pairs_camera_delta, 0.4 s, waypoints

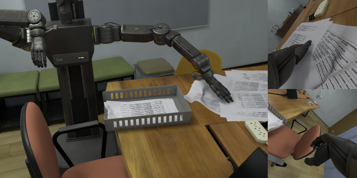R -400 -117 1441, 5 90 44, 16 43 -89, 39, tips 13 13 104, 18 65 105, 3 65 105, -10 66 102, -23 68 92. L 398 52 1609, -3 89 46, -86 -26 45, 23, tips 46 -87 63, 22 -116 87, 4 -129 85, -14 -118 86, -33 -103 72. Camera 1536, -5 -90 -44

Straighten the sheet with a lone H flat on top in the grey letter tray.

R: position x=+0 y=+1 z=+0 grip=+1 thumb thumb_x=+0 thumb_y=+1 thumb_z=+0 index index_x=+0 index_y=+1 index_z=+0 ring ring_x=+0 ring_y=+0 ring_z=+0 | L: position x=+21 y=+3 z=-3 rotation rx=+0.0 ry=-3.5 rz=-1.1 grip=-1 index index_x=+0 index_y=+1 index_z=+1 middle middle_x=+0 middle_y=+0 middle_z=+1 ring ring_x=+0 ring_y=+2 ring_z=+1
